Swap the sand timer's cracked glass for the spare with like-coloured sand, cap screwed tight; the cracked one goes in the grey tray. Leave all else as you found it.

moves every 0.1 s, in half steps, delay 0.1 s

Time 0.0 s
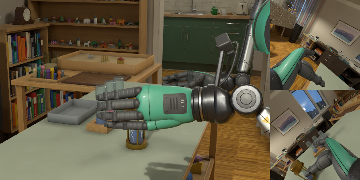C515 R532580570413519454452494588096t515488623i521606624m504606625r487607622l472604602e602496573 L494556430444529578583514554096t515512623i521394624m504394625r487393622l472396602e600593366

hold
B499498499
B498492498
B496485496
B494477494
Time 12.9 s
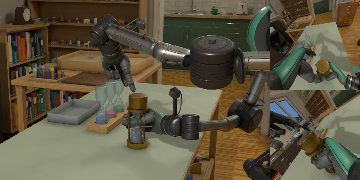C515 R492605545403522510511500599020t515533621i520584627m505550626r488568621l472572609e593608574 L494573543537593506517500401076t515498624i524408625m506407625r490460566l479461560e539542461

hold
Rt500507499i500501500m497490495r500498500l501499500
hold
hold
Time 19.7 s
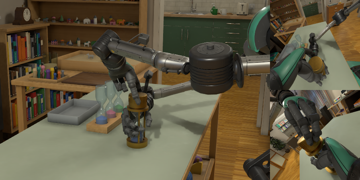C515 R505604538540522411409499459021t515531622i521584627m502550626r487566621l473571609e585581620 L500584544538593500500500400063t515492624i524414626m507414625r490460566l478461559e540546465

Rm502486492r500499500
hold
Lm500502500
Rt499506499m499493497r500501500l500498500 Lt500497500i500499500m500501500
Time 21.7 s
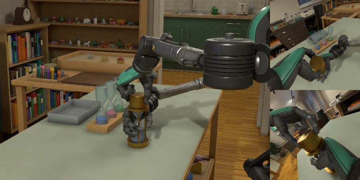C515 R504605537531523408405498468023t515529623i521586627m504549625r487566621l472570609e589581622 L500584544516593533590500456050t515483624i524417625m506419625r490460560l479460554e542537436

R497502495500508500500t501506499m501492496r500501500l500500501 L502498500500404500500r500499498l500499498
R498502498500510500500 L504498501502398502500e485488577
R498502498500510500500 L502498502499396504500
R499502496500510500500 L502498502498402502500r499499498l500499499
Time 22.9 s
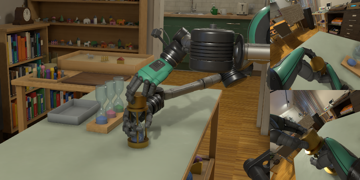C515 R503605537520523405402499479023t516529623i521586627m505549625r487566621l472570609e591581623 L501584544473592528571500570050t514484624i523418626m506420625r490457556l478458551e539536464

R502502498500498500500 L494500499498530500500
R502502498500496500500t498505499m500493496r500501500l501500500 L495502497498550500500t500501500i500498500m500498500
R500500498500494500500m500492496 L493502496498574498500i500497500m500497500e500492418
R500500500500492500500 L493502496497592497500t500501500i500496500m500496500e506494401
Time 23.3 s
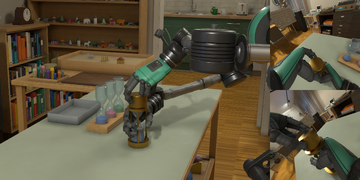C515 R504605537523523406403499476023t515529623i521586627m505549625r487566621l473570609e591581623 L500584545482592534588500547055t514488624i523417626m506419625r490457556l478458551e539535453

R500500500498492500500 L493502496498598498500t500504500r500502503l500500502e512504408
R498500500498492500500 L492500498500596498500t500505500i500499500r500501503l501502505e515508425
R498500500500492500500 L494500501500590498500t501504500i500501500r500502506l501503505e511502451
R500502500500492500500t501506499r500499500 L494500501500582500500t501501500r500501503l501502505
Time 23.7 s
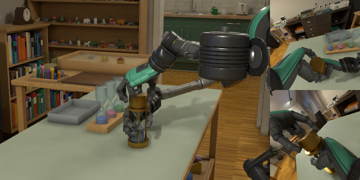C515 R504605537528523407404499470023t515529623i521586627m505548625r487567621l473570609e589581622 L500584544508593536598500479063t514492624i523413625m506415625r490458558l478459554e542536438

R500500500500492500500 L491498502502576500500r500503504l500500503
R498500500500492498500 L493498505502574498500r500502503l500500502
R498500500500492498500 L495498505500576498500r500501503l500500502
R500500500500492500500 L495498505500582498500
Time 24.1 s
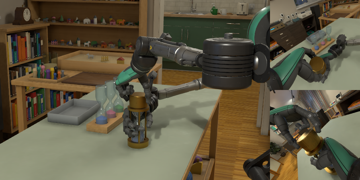C515 R505605537533523409406499466023t515530622i521586627m505549625r487566621l473570608e588582621 L499584544524593528575500434063t515492624i523414625m506415625r490461563l478460558e541539437

R500500500498492500500 L495500505500588498500r500499501
R498500500498492498500 L496500507500584500500r500499501
R500500500500492498500 L498498508502576500500r500499501
L499498504502552500500
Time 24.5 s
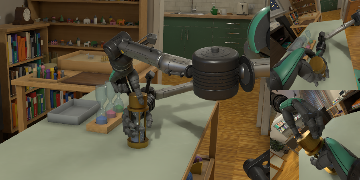C515 R505605537538523410408499461023t516530622i521586627m505549625r487566621l473570608e586582620 L499584545537593508523499403062t515492624i523415625m506415625r490460565l478460559e539546454

Lr500500501
R498500498
Rt500505500i501500500r500501500l499500500
hold
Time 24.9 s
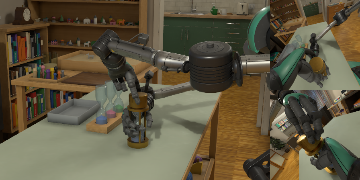C515 R505605537540523411409499459023t516530622i521586627m505548625r487566621l473570608e585582620 L499583545537593500500500400062t515492624i523415625m506415625r490460566l478460559e540546465

hold
hold
L498500498
hold
hold
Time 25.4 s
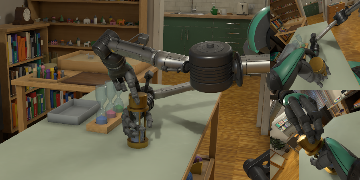C515 R505605537540523411409499459024t515528623i521586627m505549625r487567621l472570609e585582620 L499584545537593500501500400062t515492624i523415625m506415625r490460566l478460559e540546465

hold
R500500500500500500500 L500500502t500495500i500504500m500504500
R500500500500500502500 L502500502i500505500m500505500
Lt500495500m500505500
R498500498 Lt500495500i500505500m500505500
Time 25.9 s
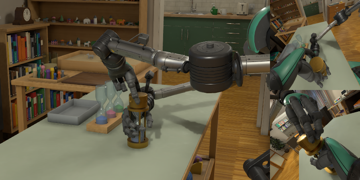C515 R505605537539523411409498459024t515528623i521586627m505549625r487567621l472570609e585582620 L499584545537593500501500400055t515488624i523418626m506419625r490460566l478460559e540546465

Rt501507499r500499500l501500500 Li500505500m501500500
L500500498500496500500i500502500m500502500
L500500498500482500500t501489499i500504500m500505499r500500498l501500498e498498465
R498500498500502498500 L501502496500462500500t502482498i499507499m500509498r500500497
R498500498500506498500 L501502494500438500500t502481497i499508499m500509498l501500497
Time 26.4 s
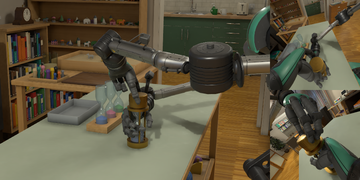C515 R505605537539523411409498460024t516529623i521586627m505549625r487566621l473571608e585582620 L499584545537593504510500401052t515487624i524420626m506420625r490460565l479460558e539546458

R498500498500508500500 L502502492500418500500t502480497i499510499m500511498r500500497e507486395
R498500498500508500500 L504500493500414500500r500500497l500500498e510464408
R498500500500506498500 L506502493500420500500r500500497l500500498
R500500500498506498500 L505502497502424500500r500500497l500500498
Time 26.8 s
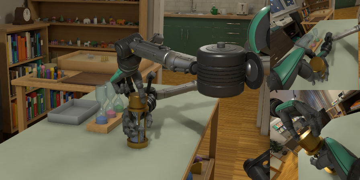C515 R504605537534523409406498465024t516529623i521586627m505549625r487566621l473571608e587582621 L499584544529593523563500423050t515486624i524421626m507421625r490460561l479460556e541540439

R498500500500508500500m499494497r500501500 L505502497500424500500e504464482
R498500500500508500500 L505502497500424500500r500499497l500499498
R498500500500506498500 L504500499500418500500
R498500500500508498500 L504500499500408500500
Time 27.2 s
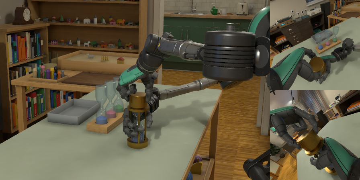C515 R504605537529523407405497470024t516529623i521586627m504549625r487567621l473571608e589582622 L500584544512593536595500468050t516486624i524420626m507421625r490460558l479460553e541533438

R498502498500510500500e506492508 L506500501500400500500r499499499l500499498e488488573
R498502498500510500500e506492508 L506498501500396502500
R498502498500508498500e507496504 L503498503498400502500
R498502498500508498500 L502498502498412502500r500499499
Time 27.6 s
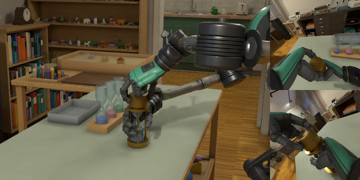C515 R503605537523523405403497475024t516529623i521587627m503549625r487567621l473571608e591581623 L500584544488592537595500531050t516486624i524421626m507421625r490459557l478459552e539532450

L502498502498434502500
L502498500498466500500
hold
hold
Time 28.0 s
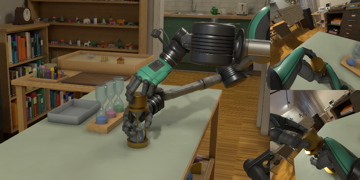C515 R503605537520522405402498479024t516530623i522587627m503549626r487567621l473571608e592581623 L501584545473592527570500571050t515486624i524421626m506421626r490458556l478458551e540533466

hold
L500498500498504500500t500489499i500505499m500505499
L498500500498514500500t500499500i500501500m500501500
R502502498500498500500t500505499i499500500m501492496r500499500 L497500497500532502500t500501500i500499500m500499500e497490467
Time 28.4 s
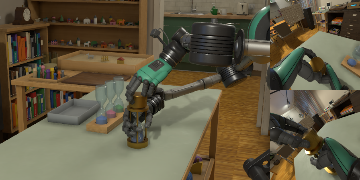C515 R503605537520523405402498479024t516529623i522587627m503549626r487567621l473571608e592581623 L501584545474593528572500569051t516487624i524421626m506421626r490458556l478458551e539533464

R502500498500496500500 L497500497500550500500t500501500i500498500m500498500
R500500500500492498500 L495500497498572498500t500501500i500497500m500497500
R500502500500490498500 L493500496500592498500t499501500i500497500m500497500e506498403
R500502498500490498500 L495500497500600498500t499502500i500497500m500497500e511502404
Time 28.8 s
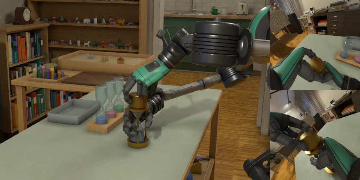C515 R504605537523523405403497476023t516530622i521587627m503549626r487566621l473571608e591581623 L500584545485593534592500540055t516489624i524419626m506419626r490458556l478458551e539532454

R500500498500490500500 L496500499500598500500
R500502500500492500500 L496502501500588498500t500501500m500498500r500501502l500501501e511504451
R502502500500492498500 L493500503502580498500m500499500r500501504l500501503
R502502500500492498500 L493496503502576498500t500499500l501503504
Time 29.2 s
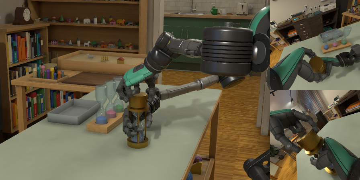C515 R504605537528523407405497470023t516530622i521587627m503549625r487566621l473571608e589582622 L500584544511593535596499471060t515491624i524416626m506416626r490458557l478459551e542533438

R500500498500492500500 L493498503502572498500r500501506l501501505
R500500498500492500500t499505499r500501500l499500500 L495498505502572498500
R500502498500492498500 L495500505502580500500r500500504l500500503e491562551
R500502500500492498500 L496500507500590500500r500500502
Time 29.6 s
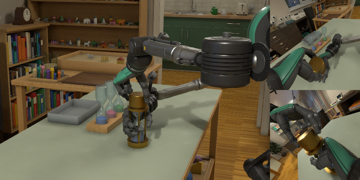C515 R505605537534522409407497465023t516530622i521587627m503549625r487566621l473571608e587582621 L499583545530593522561499421059t515491624i524416626m506416626r490460563l479461557e540543443

R500502500502492500500 L497500505500588500500r500500502l500500502
R500502500500492500500 L496498507502580500500
R500500498500494498500 L499498504502554500500
L500498500500524500500
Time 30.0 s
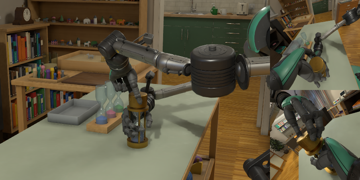C515 R505605538539522410408497460023t515530622i521587627m503549625r487567621l472571608e585582620 L499584546538593502504501400059t515490624i524416626m506416626r490460566l478461559e540546465

hold
R500502498500498500500
R500502498
Lt500499500m500501500
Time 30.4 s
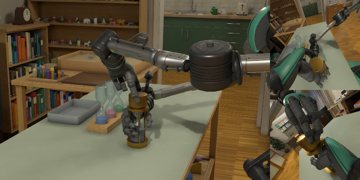C515 R505605538539523411409497459023t515530622i521587627m503549625r487567621l472571608e585582619 L499583545538593500499500400059t515490624i524416626m506416626r490460566l478461559e540545466

L500500500t500495500i500504500m500505500
L500500498500498500500
R500500498500500500500 L500500498500496500500t500495500i500505500m500505500
L500500498500494500500t500501500i500499500m500500499
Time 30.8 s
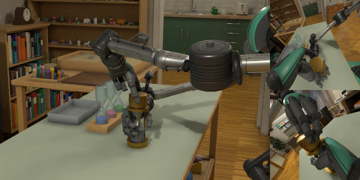C515 R505605538539523411409497459023t515530622i521587627m503549625r487567621l472571608e585582619 L499583545538593500500500400054t515487624i524418626m506419626r490460566l478461559e540545466

L500502498500482500500t500495500i500503500m500503499
R498500498500502500500 L501502496500468500500t501487498i499506499m500507498r500500497l501500498
R499500496500506500500 L499500494500446500500t501480497i499510499m500510498e499500414
R499500496500508498500 L500500492500422502500r500500497l501500497
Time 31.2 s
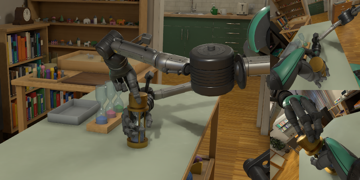C515 R505605538538523410408497460023t515530622i521587627m503548625r487567621l472571608e586582620 L499584545537593507518500402051t515486624i524420625m506420625r490460564l479461558e539546454

R500500498500508498500 L504500493500414502500t502481497i499510499m500511498r500500497
R500500498500506500500 L506500493500420500500t501481497r500500497l501500498
R500502498500506500500 L505502495502426498500r500500497l500500498
R498502500500508500500 L505502497502426498500
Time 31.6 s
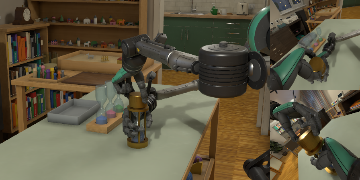C515 R504605537534522408406497465023t515530622i521587627m503548625r487567621l472571608e587582621 L499583544526593526571500429050t516485624i524420625m507420625r490460561l479461555e541539437

R498500500500508500500 L505502497500424500500r500499497l500500498
R498500498500508500500 L505500497498418500500
R498500498500508500500 L504500499500408500500r500499498l500499498
R498502500500510498500 L504500501500400502500
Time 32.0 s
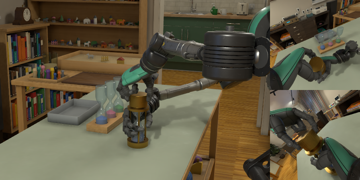C515 R504605537528523407405497470023t515530622i521587627m503548625r487567621l472571608e590582622 L500584544508593537598500480050t516485624i524420625m507420625r490459558l479460553e541534440

R498502500500510498500 L504498501500396502500r499499498e487494593
R498500498500510500500 L503498503500398502500
R498500498500508500500 L503498503498408502500r500499499l500499499e499502606
R500500498498506500500 L503498503498428502500
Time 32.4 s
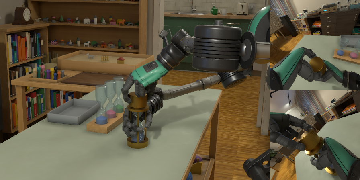C515 R503605537522523405403497477023t515530622i521587627m503548625r487567621l472571608e591582622 L500584545480592533586500552050t516486624i524421625m506421625r490459556l478459552e539534460

R500500498500504500500 L502498500498460500500t500480497m500509498r500498499l500499499
hold
hold
hold
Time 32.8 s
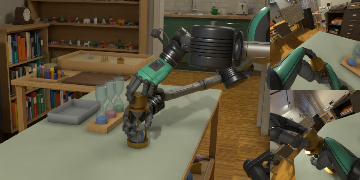C515 R503605537520522405402497479023t515530622i521587627m503549625r487567621l472571608e592582623 L501584545473592527570500571050t515486624i524421625m506421625r490457556l478458551e539535466

L500498500498504500500t500487499i500505500m500506499
L500498500498514500500t500497500i500501500m500501500
R500500500500498500500 L498498498498530500500t500501500i500499500m500499500
R500500500500494500500 L497500497500550500500t500501500i500499500m500498500e497490442
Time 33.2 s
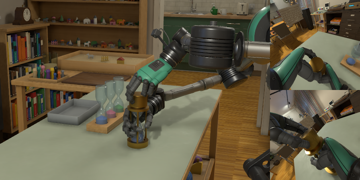C515 R503605537520522405402497479023t515530622i521587627m503549625r487567621l472571608e592582623 L501584545475593529576500565052t515487625i524420626m506421625r490457556l478458551e539535462

R500500498500492498500 L493500496500574500500t500501500i500498500m500498500
R500500498500492498500 L493500496500592498500t500502500i500497500m500497500e506498401
R500500498500490500500 L495502497500598498500t500503500i500497500m500497500e511504406
R502500500500490500500 L494500499500598498500
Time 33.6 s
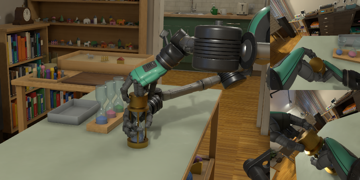C515 R504605537525522406404497474023t515530622i521587627m503549625r487567621l472571608e590582622 L500584545495593537599500514057t515490625i524418626m506418625r490457556l478458551e540534443

R502500500500492498500 L496500501500590498500t500501500r500501502l500501501
R500500500500492498500 L494500501500580498500t500499500r500502506l501502505e508500473
R500500500500492500500 L495500503502576498500r500502504l501502504
R500500500502492500500 L493496505502574498500r500502507l501502504
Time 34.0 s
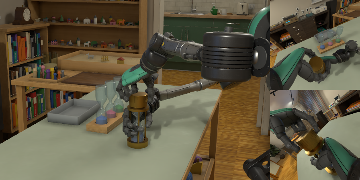C515 R504605537531522407405497468023t515530622i521587627m503549625r487567621l472571608e588582621 L500584544518593532587499451059t515491625i524417626m506416625r490458559l478460554e542535437

R500500498502492500500 L495500505502574498500l500501504
R500500498500492500500 L495498505502582500500r500501505
R502500500500492498500t499505500i499500500m502492496r500499500 L495498505500590500500r500500502l500499503
R502500500500492498500 L497498505500588500500r500500501l501500502
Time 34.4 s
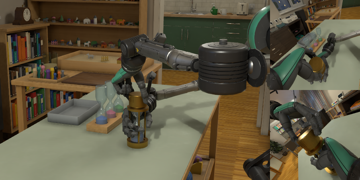C515 R504605537535522409407497464023t515530622i521587627m503548625r487567621l472571608e587583620 L499583545532593520553500415059t515490625i524417626m506416625r490460565l478461558e540543443

R500500500500492500500 L499498506502580500500
L502500502502552500500
R500500498t500506499m500494497r500501500 L500500500500520500500
hold
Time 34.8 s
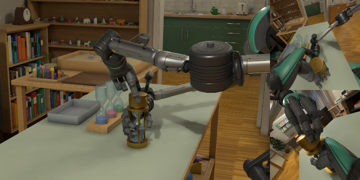C515 R505605537539522411409497459024t514529623i520587627m505549625r487566621l472571608e585583619 L500583545538593500499501400059t515490625i524416626m506416625r490460566l479461560e540545466

hold
Lt500499500i500501500m500502500
R500500500 Lt500495500i500505500m500505500
L500500498500496500500m500505500
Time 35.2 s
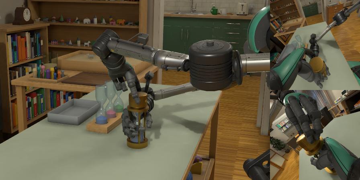C515 R505605537539522411409497459023t514530622i520587627m505549626r487567621l472571608e585583619 L499583545538593500499500400058t515490625i524417626m506417625r490460566l479461560e540545466

R500500500500500500500 L500500498500492500500t500495500i500504500m500505500
R500500500500502500500 L500500498500478500500t500498500i500501500m500502500
L499500496500462500500t501491499i499505499m500505499r500500499l500499498
R498500498500506500500 L499500494500438502500t501483498i499508499m500508498r500500497l500500497
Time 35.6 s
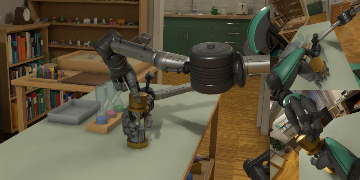C515 R505605537539523411408497460023t514530622i520587627m505549626r487567621l472571608e585583619 L499583545537593506516500401052t515487625i524420626m506420626r490460566l479461559e539546458

R498500498500508500500 L502502492500418502500t502481497i499510498m500509497l501500497e506482393
R498500500500508500500 L506500493500416500500t501480497i499510499m500510498r500500497l501500497
R500500500498508500500 L505500495500422500500i499510499r500500497
R500500500498508500500 L507500497500424500500i499511499l500500498
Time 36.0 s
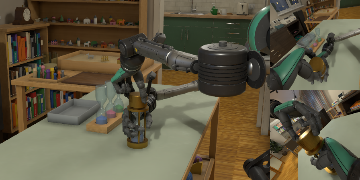C515 R504605537533522408406497465023t514530622i520587627m505549626r487567621l472571608e588583620 L499583545527593525568500427050t515486624i524421625m507421625r490460562l479461556e541540439

R500500500500506500500t501505499i501500500m500493496r500499500e505492507 L507500497500424500500r500500497l500500498e505486479
R500500500500506500500 L507500497502424500500
R498500500500508500500 L506500499502416500500t502481497r500499497l500499498
R498500500500510500500 L506500499500404500500
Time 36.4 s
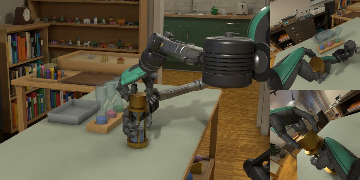C515 R504605537529523407405497470023t516530622i520587627m505548625r487566621l472571608e589582622 L500583544509593537597500477050t515485624i524420625m507421625r490460559l479460553e541537438

R500500500500510500500 L508498502500398500500
R500500500498510500500 L507498504500396502500r499499499l500499498e486496599
R498500498498510500500 L505498503498400502500e492496609
R498500498500508500500 L505496503498412502500
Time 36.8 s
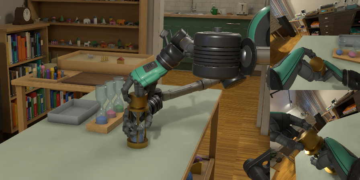C515 R503605537522522405403496477023t516530622i521587627m505548625r487566621l472571608e591582623 L501584544481592534587500549050t515486624i524421625m507421625r490459557l478459551e539537456

R500500500500506500500 L503496503498438502500t502480497r500499499l500499499
L502498502498470500500
Rt500504500i500499500m499494497r500501500
hold
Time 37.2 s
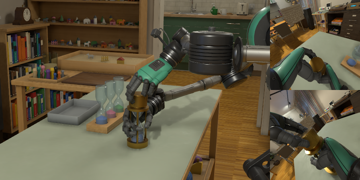C515 R503605537520522405402496479023t516530622i521587627m505549625r487566621l472571608e592582623 L501584545473592527570500571050t515486624i524421626m506421625r490458556l478458551e539538466

hold
R500500500 L500498500500504500500t502490499i499505499m500505499
R500500500500500498500 L500498500500514500500t501500500i500500501m500501500
R500500500500498498500 L498498500498532500500t500501500i500499500m500499500
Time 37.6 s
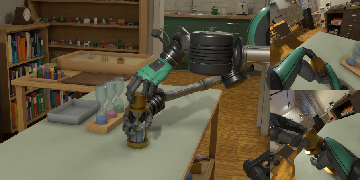C515 R503605537520522404402497479024t515530623i520587627m504549625r487567621l472571608e592582623 L501584545474592528574500568051t516487624i524420626m506421626r490458556l478458551e539538464

R500500500500494500500 L496498499498550500500t499501500i500499500m500498500e498488444
R500500500500492500500 L495500497500574498500t499502500i500498500m500498500
R500500498502492500500 L495502497500592498500t499502500i500497500m500497500
R500500498502490498500 L493502496500596498500t500503500m500497500e511504406
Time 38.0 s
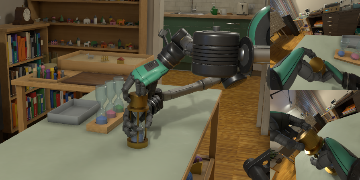C515 R504605537524522405403496475024t515529623i520587627m504549625r487567621l472571608e591582622 L500584545492593536598500522056t515489624i524418626m506418626r490458556l478458551e539537448

R502500498500490498500 L492500498500594498500t500502500r500501502l500501501e512502427
R502500498500490500500 L494500501500588498500t500501500r500502503e511506449
R502500500500492500500 L496498501502582498500r500501506l501502505e509502471
R502500498500492498500 L496498501502578498500t500499500l501501503
